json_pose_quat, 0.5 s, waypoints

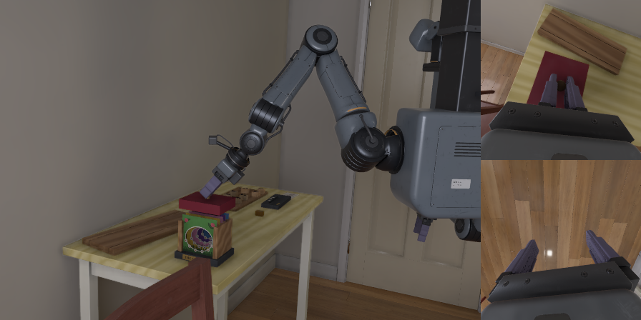R 594 -243 706, 5 14 -99, 95 -30 0, 94. L 158 661 994, 26 59 -77, 92 -40 1, 19. Base. Camera -1152 715 1338, 98 -11 -19, -10 -99 4
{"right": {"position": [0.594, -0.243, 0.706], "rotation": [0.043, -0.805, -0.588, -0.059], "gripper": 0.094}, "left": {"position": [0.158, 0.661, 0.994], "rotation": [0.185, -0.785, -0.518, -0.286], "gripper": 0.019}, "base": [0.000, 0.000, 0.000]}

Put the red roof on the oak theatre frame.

{"right": {"position": [0.595, -0.243, 0.707]}, "left": {"position": [0.144, 0.666, 0.988], "rotation": [0.188, -0.782, -0.522, -0.284], "gripper": 0.000}}
